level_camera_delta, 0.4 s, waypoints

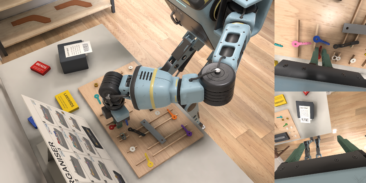R -233 521 1019, 0 100 0, -55 0 84, 110. L -95 836 530, 0 100 0, 53 0 -85, 12. Base. Camera 860, -2 78 63, 100 3 0

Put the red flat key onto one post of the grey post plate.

R500500500 L500495501500500500488 B500500500
